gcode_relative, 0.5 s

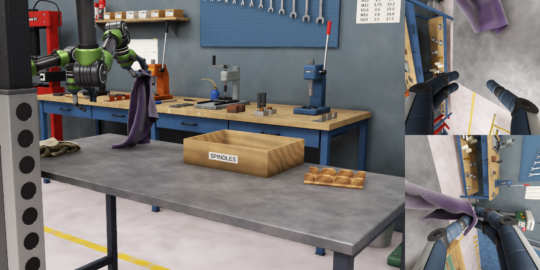R 527 -71 344, 85 -2 -52, 52 -2 85, 0, tips 0 -7 145, 12 10 148, -12 5 147. L 411 167 196, 59 1 -81, -81 -1 -59, 50, tips 0 34 145, 12 -33 147, -12 -33 147. Base. Camera -1131 -1634 458, 79 59 -17, 60 -80 0

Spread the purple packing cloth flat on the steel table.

T1 G91 G1 X18.9 Y-7.2 Z78.0 A-0.3 B-10.5 C0.9 S0.0
